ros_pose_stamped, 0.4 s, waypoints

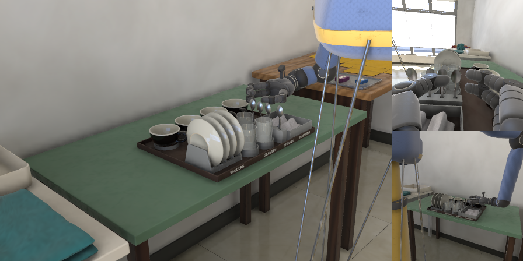R 374 -551 128, 50 87 -6, 87 -50 -1, 30, tips 0 -27 159, 15 25 160, -15 26 160. Base. Camera 143 954 618, 27 -89 -37, -96 -27 -5
pose: {position: {x: 0.3736, y: -0.5514, z: 0.1278}, orientation: {x: -0.632, y: -0.362, z: -0.592, w: 0.346}}
gripper: {position: 0.0301}
thumb: {thumb_x: 0.0000, thumb_y: -0.0272, thumb_z: 0.1590}
index: {index_x: 0.0152, index_y: 0.0252, index_z: 0.1602}
middle: {middle_x: -0.0152, middle_y: 0.0257, middle_z: 0.1603}
base: {forward: 0.0000, left: 0.0000, turn_left: 0.000}

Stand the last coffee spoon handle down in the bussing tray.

pose: {position: {x: 0.3517, y: -0.5879, z: 0.2008}, orientation: {x: -0.631, y: -0.361, z: -0.592, w: 0.346}}
gripper: {position: 0.0300}
thumb: {thumb_x: 0.0000, thumb_y: -0.0269, thumb_z: 0.1592}
index: {index_x: 0.0152, index_y: 0.0253, index_z: 0.1601}
middle: {middle_x: -0.0152, middle_y: 0.0263, middle_z: 0.1602}
base: {forward: 0.0000, left: 0.0000, turn_left: 0.001}
